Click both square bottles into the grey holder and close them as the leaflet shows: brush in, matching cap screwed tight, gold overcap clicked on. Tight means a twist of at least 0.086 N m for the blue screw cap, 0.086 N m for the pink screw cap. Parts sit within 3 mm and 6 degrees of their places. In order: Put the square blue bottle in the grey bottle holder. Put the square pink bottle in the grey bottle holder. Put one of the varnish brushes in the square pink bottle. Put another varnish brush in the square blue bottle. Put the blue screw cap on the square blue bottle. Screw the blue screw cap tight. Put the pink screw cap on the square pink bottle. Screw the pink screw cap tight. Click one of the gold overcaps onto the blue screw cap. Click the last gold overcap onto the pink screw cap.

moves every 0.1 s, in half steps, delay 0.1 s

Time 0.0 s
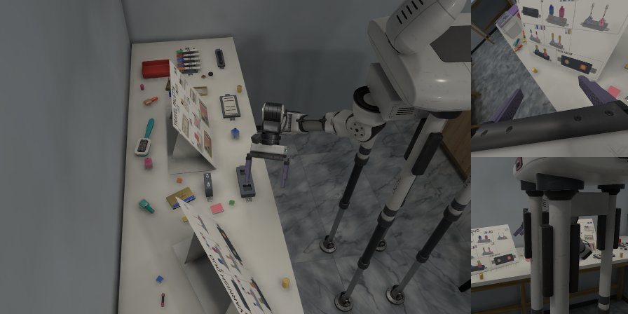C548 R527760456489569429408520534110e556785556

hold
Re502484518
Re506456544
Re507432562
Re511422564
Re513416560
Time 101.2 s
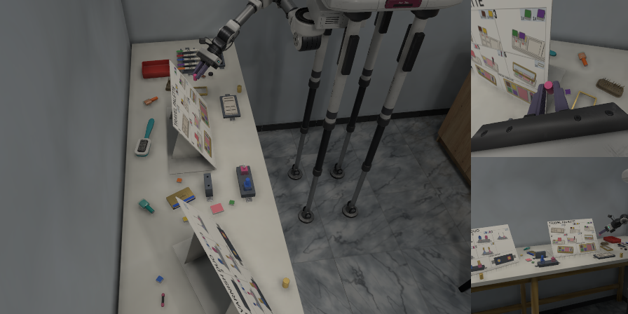C548 R464783624445559441427499568016e552725726

R544522375500470498500e420534473
R538524375500476500500e413556463
R536524377500480500500
R538522377500482500500
R542518377500482500500e415566439
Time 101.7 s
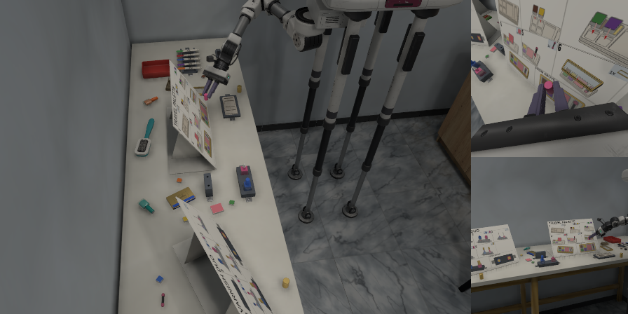C548 R473788595458559431415500552016e530739716

R546514379500482500500e419560431
R552512383500484500500e423552423
R554510383500484500500e427550417
R556508383498484502500e431544409
R558506383498484500500e435538401
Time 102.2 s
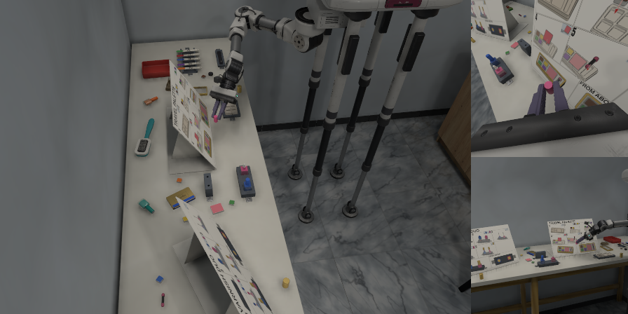C548 R485791564469559426408500539016e511752695

R560506385500484500500e442534395
R560506387500484500500e450532389
R560508387500484500500e456526385
R558510387500486500500e462520383
R552508395500486500500e472514390
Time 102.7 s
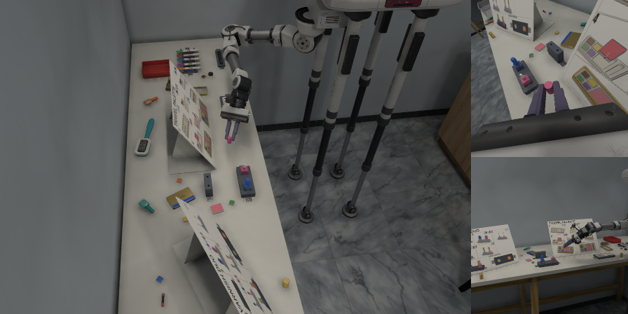C548 R500794535480559422403500526016e498759667

R545506409498488502500e481512406
R533504432498492500500
R523504454500494500500
R510502478
R502500492
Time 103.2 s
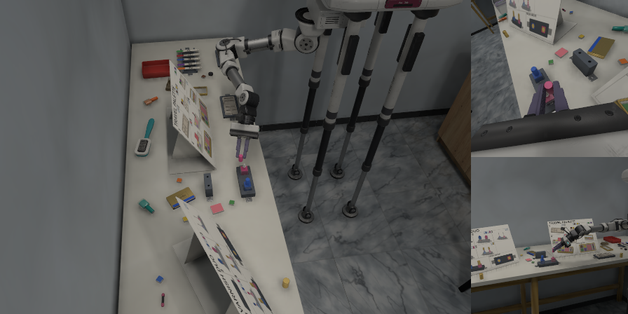C548 R509795516486559421402500517016e495760650

hold
R500500500
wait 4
R510506502
R520514502
R518518502
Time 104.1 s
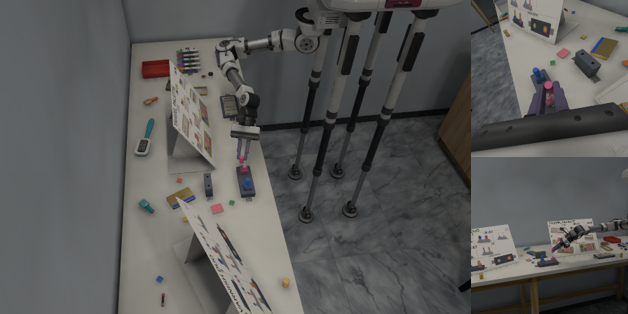C548 R510796516486559421402500517016e495762650

R508520500
R500520500
R500520500
R500518500
R500518500
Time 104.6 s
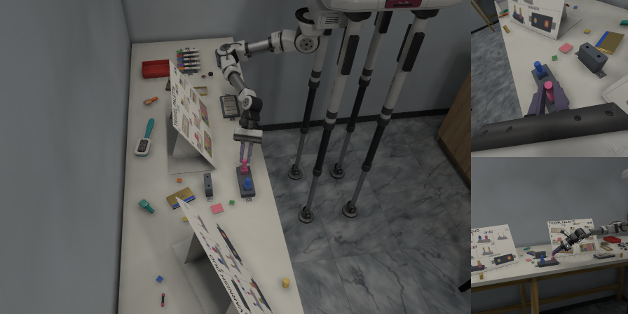C548 R512801516486559421402500517016e497766650

R500512500
hold
hold
R500500500
R500504500
R500506500
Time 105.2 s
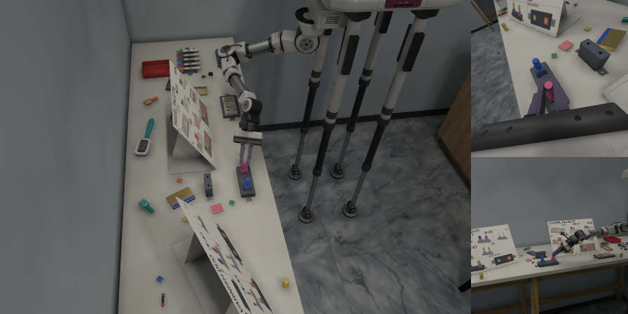C548 R512803516486559421402500517016e497767650

R500508500
R500500500
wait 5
R500500500500500500510
hold
hold
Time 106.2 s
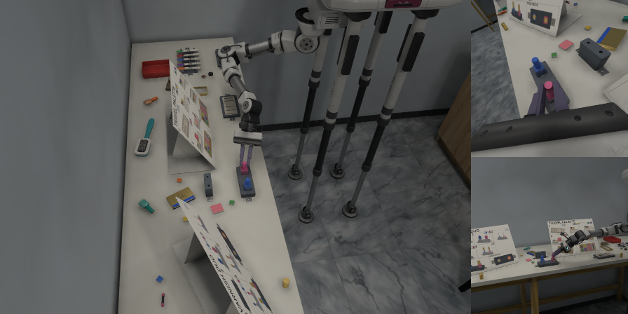C548 R512804516486559421402500517016e497768650

hold
R500500500500500500510
R500498500506494498500
R500496500516488498500
R500492500526484498500
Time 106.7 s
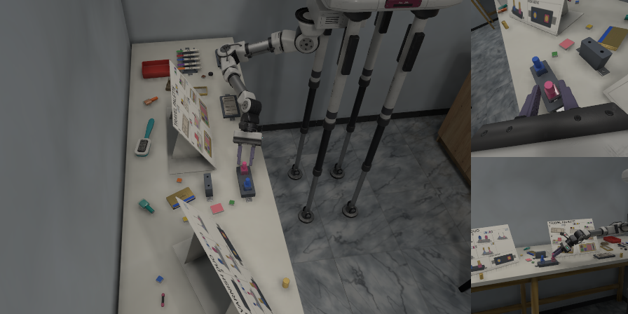C548 R512803516490565424401500512036e495762648

R500490500534480496500
R500488500536478499500
R498486500536478499500
R500488502534476500500
R500490502534472502500
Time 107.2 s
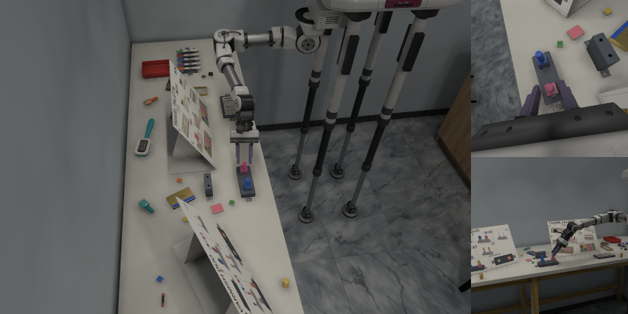C548 R512800516503583444400500495036e492739636

R502492502530466504500
R504496502526460504500
R504500502522456506500
R502502502520454506500
R502502500518452508500
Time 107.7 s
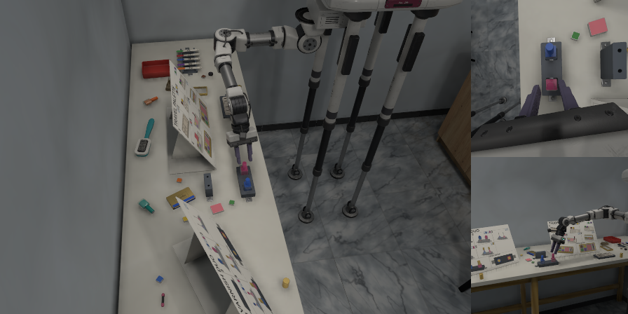C548 R513799516514593467408500461036e493734625

R500502500518450510500
R500502500518450512500
R500502502516450514500
R498502502514448514500
R496502500514448516500
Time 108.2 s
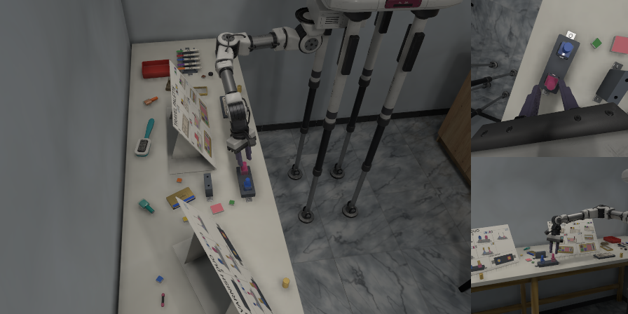C548 R513800517514598488434500425036e496732613

R496502498512448518500
R498502498510448518500
R496500498508454516500
R498500498506464514500
R498500500502478510500
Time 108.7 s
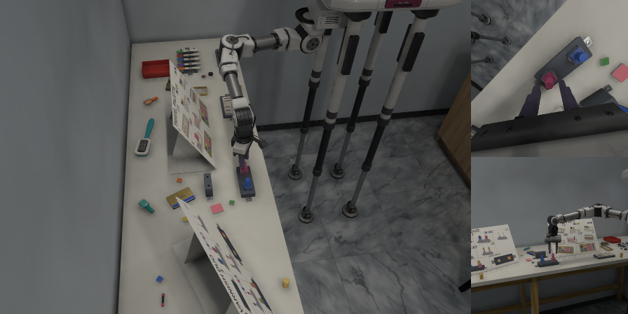C548 R512800516502600499471500404036e499729605

hold
hold
hold
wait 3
R502510498500500500490
R502520498
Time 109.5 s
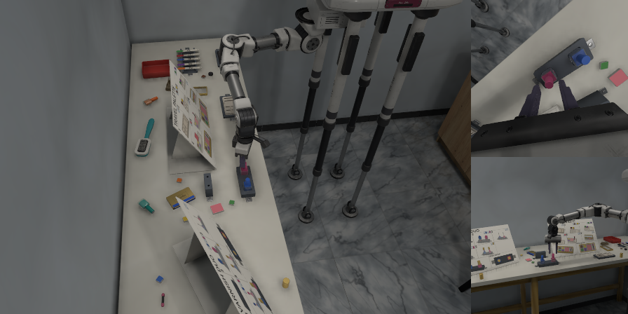C548 R512800516500600499474499403036e500729605

R504526500
R502522500
R502514500
hold
R500502500502500498500
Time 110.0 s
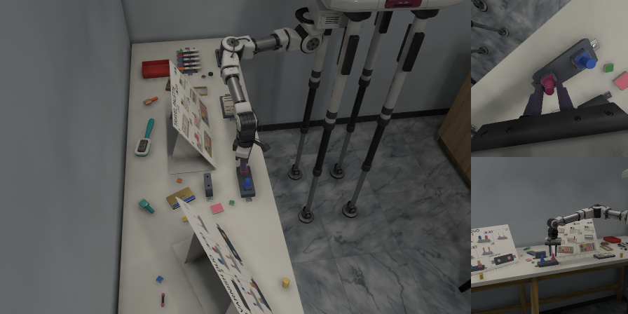C548 R513805516500600499474499403026e500731604

R500500500502500498474
R500500500500500500500
hold
hold
hold
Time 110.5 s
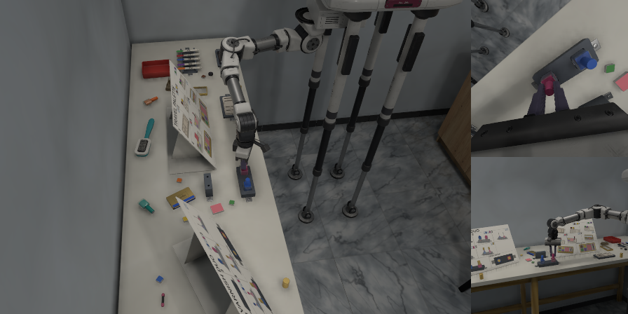C548 R513805516500600500474500403016e500731604

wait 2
R500502498500508500500
R500502498500542500500
R500502500500580500500
R500502500500602500500
R500502500500606500500
R500502500500606502500
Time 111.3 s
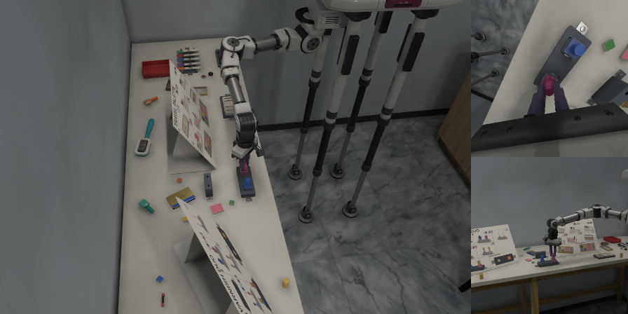C548 R513805516501600500427500432016e500730604

R500502498500606502500
R500502498500606500500
R500502500500606500500
R500502500500606500500
R500502500502606500500
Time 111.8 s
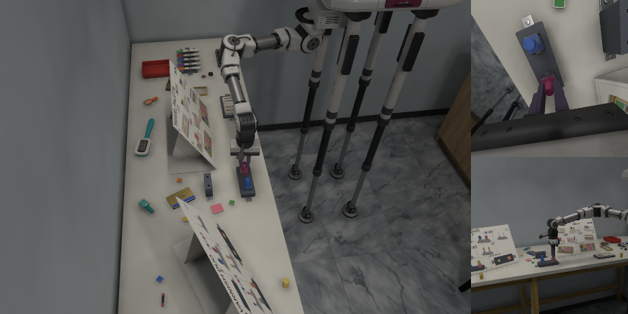C548 R513805516500600500402500518016e500728604

R500502500502608500500
R500502500502608500500
R500502500500606500500
R500502500500606500500
R500502500502606500500
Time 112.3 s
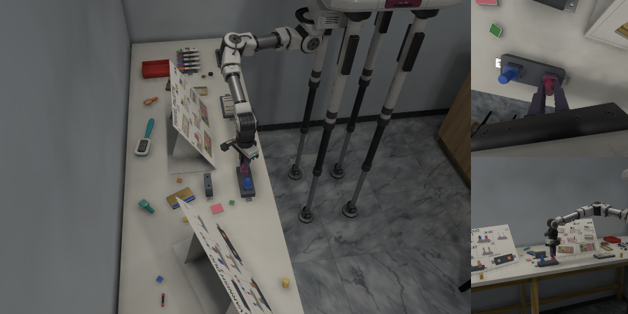C548 R513805516500600499457501590016e501725603

R500502500502606500500
R500502500502606500500
R500502500502608500500
R500502500502608500500
R500502500502602500510
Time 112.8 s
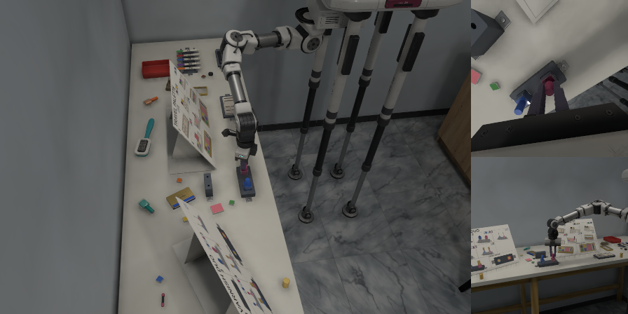C548 R513805516500600500555500583016e502721602

R500502500502576500509
R500502500502546500500
R500500500500522500500
hold
hold
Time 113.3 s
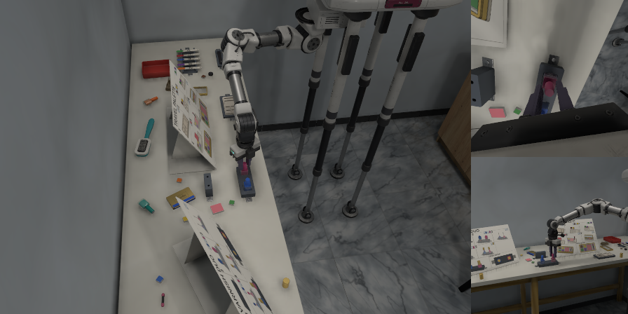C548 R513806516500600500583500555025e502720602

R500500500
hold
hold
R500500500500452500500
R500500500500406500500
R500500500500384500500
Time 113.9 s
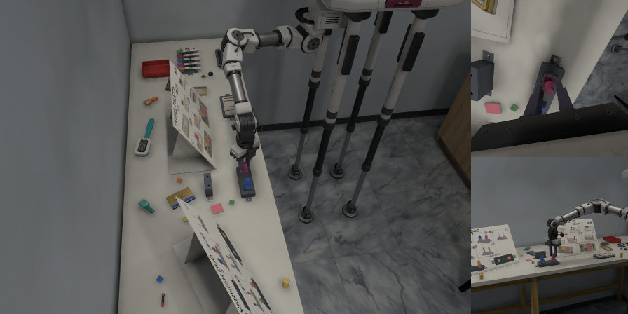C548 R513805516500600500562500578025e502721602

R500500500500382500500
R500500500500382500500
R498500500500382500500
R500500500500382500500
R500500500498382500500
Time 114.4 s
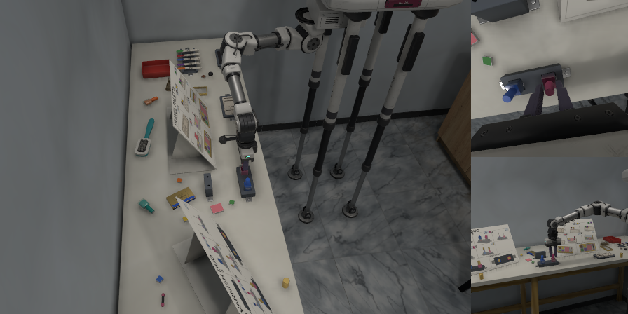C548 R513805516500600500455500589025e501725603

R500500500500382500500
R500500500500382500500
R500500500500382500500
R500502500500382498500
R500500500500382498500
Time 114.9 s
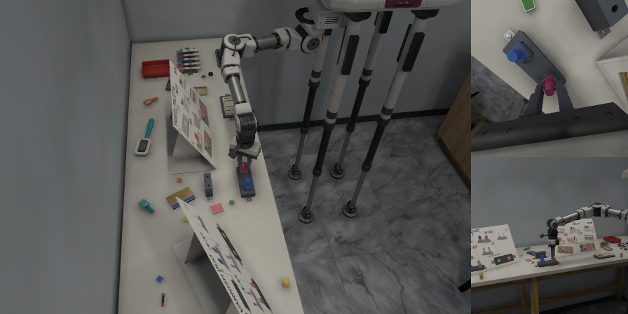C548 R513805516500600500401500517025e500728603

R500500500500382500500
R500500500498382500500
R500500500498380500500
R500500500500380500500
R500500500500382500500
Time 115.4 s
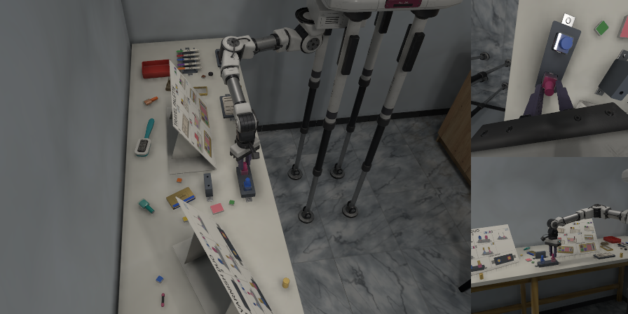C548 R513805516500600500445500417025e500731604

R502500500500382500500
R500500500500382500500
R500500500500382500500
R500500500500388498500
R500500500500416500500
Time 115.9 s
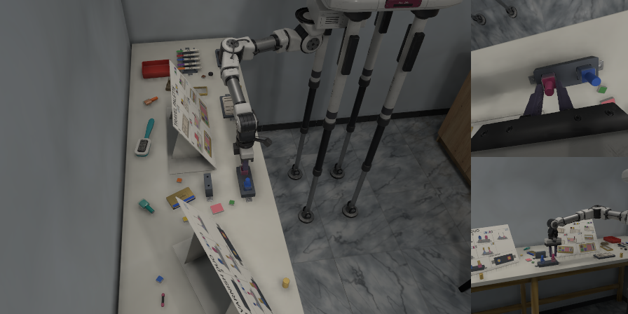C548 R513805516501600500541500409025e499733604

R500500500500450500500
R500500500500478500500
hold
hold
R500500500500500500475
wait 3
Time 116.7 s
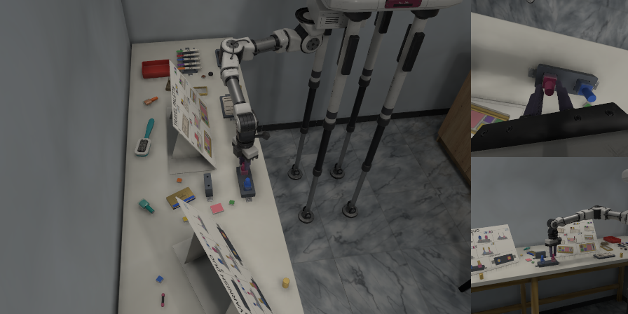C548 R513805516500600500554500416025e499733604

hold
hold
hold
hold
R500500500500548500500
R500502500500594500500
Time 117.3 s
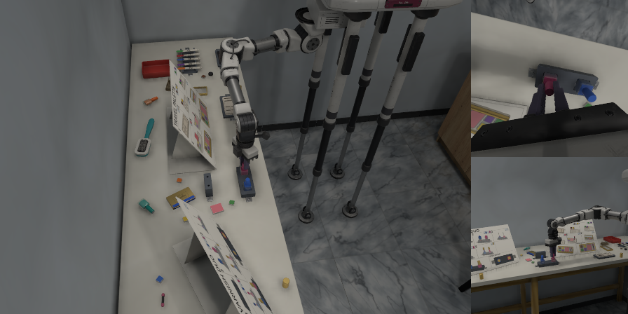C548 R513805516500600500545500411016e499733604

R500502500502616500500
R500502500502616500500
R500502500500618500500
R500502500500618500500
R500502500502618500500
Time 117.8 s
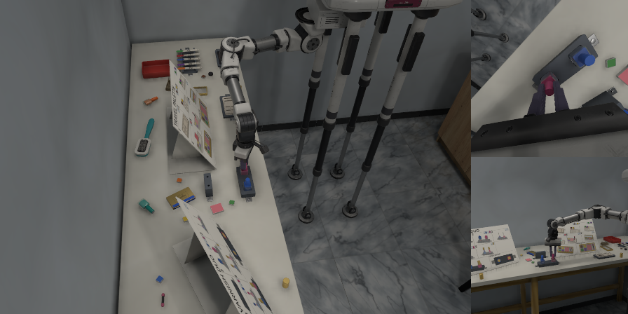C548 R513805516500600500438500422016e500731604

R500502500502618500500
R500502500500620500500
R500502500500614500500
R500502500502588500500
R500502500502558500500
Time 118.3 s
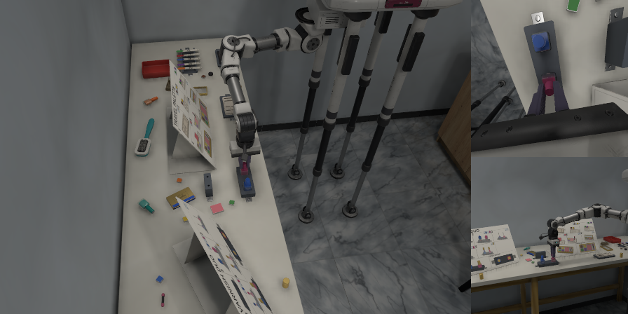C548 R513806516500600500400500501016e500729604

R500502500500542500500
R500502500500540500500
R500502500502540500500
R500502500502544500500
R500502500500570500500
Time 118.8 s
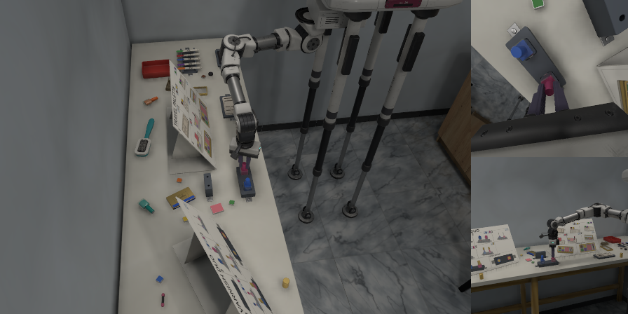C548 R513806516500600500406500533016e500728603

R500502500500598500500
R500502500500614500500
R500502500502612500500
R500502500502588500500
R500502500502560500500
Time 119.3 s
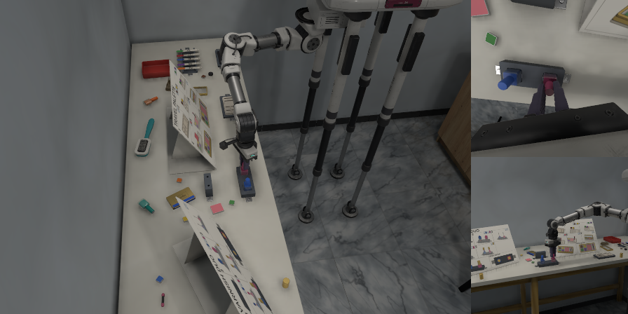C548 R513806516500600500465500594016e501725603

R500502500500542500500
R500502500500538500500
R500502500500538500500
R500502500502544500500
R500502500502570500500
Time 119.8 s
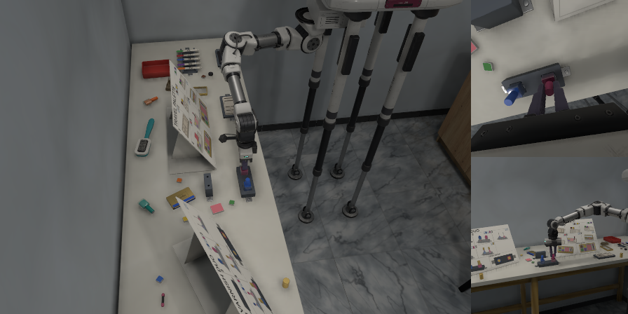C548 R513806516500600500502500600016e501724603

R500502500500594500500
R500502500500584500500
R500502500502558500500
R500502500502542500500
R500502500500540500500
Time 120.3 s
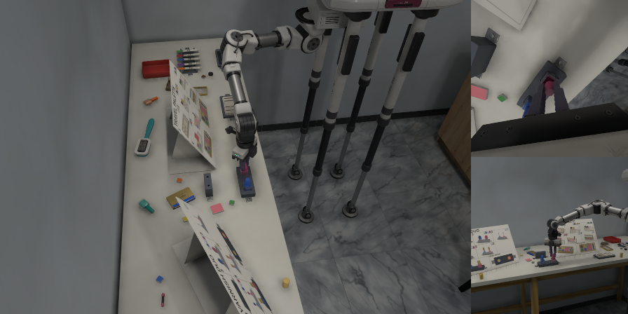C548 R513806516500600500562500579016e502722602

R500502500500538500500
R500502500502538500510
R500502500502534500509
R500502500500530500500
R500502500500518500500
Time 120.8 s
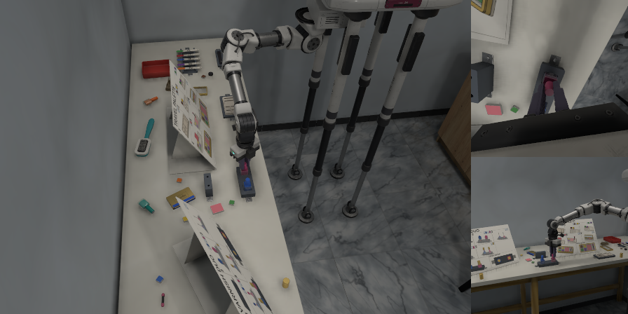C548 R513806516500600500581500558023e502720602

hold
hold
hold
hold
R500500500500458500500
R500500500500414500500
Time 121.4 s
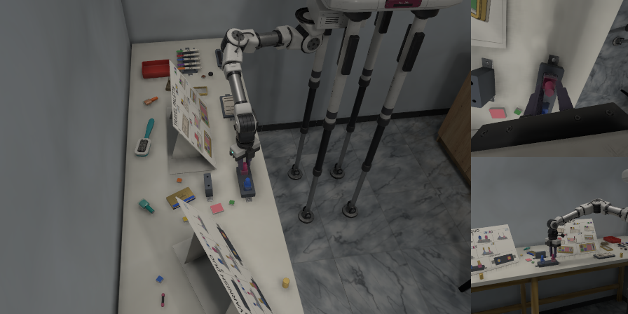C548 R513806516500600500577500563025e502721602

R500500500500392500500
R500500500500390500500
R500500500498390500500
R500500500500390500500
R500500500500390500500
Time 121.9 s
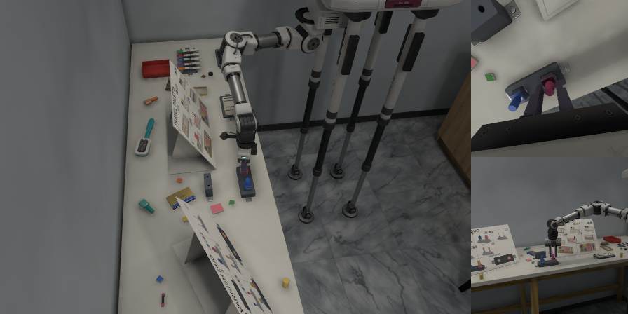C548 R513806516500600500492500600025e501725603

R500500498500390500500
R498500500500392500500
R500500500500392500500
R500500500500390498500
R500500500500390498500
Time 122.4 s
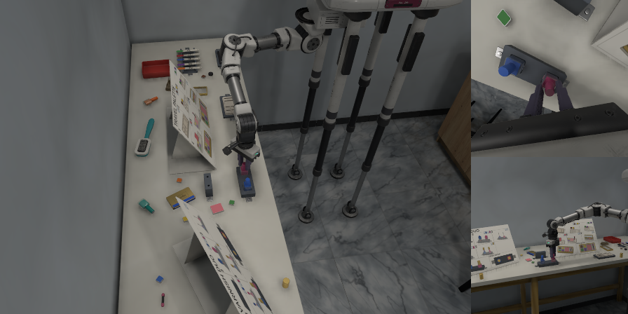C548 R513806516500600500414500551025e501728603

R500500500498390500500
R500500500498390500500
R500500500500390500500
R500500500500392500500
R500500500500392500500
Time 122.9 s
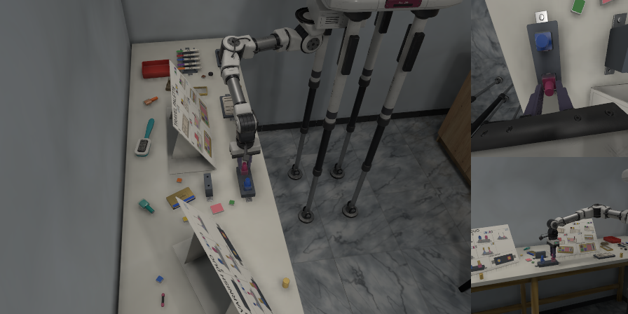C548 R513806516500600500409500458025e500730604

R500500500500390500500
R500500500500390500500
R500500500500390498500
R500500500500390498500
R500500500500390500500
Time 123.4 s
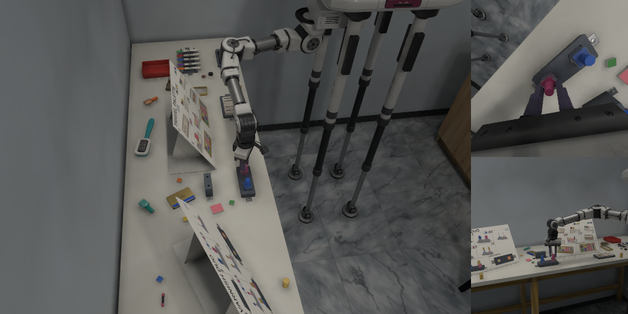C548 R513806516501600500483500401025e500732604

R500500500500390500500
R500500500500396500500
R500500500500422500500
R500500500500452500500
R500500500500480500500
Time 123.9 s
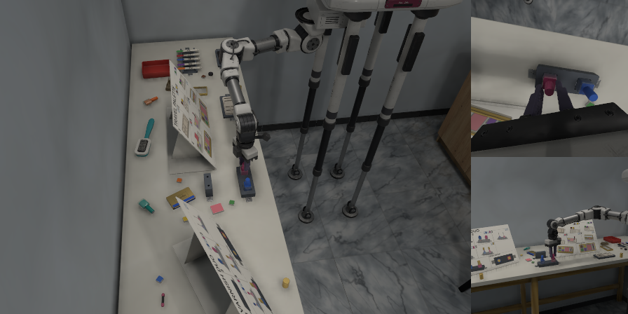C548 R513806516500600500557500418025e500733604

R500500500500494500500
hold
R500500500500500500475
hold
hold
hold
